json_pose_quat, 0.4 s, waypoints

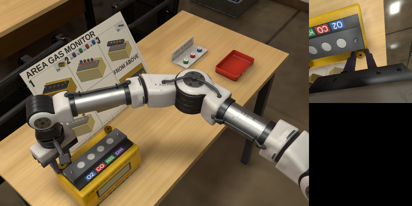R 833 273 114, 1 1 -100, 6 100 1, 28. Base. Camera 275 502 925, 45 -51 -73, -77 -63 -4
{"arm": {"position": [0.833, 0.273, 0.114], "rotation": [0.006, 0.031, 0.999, 0.004], "gripper": 0.028}, "base": [0.000, 0.000, 0.000]}

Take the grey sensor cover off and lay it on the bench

{"arm": {"position": [0.832, 0.273, 0.113], "rotation": [0.005, 0.030, 1.000, 0.005], "gripper": 0.035}}
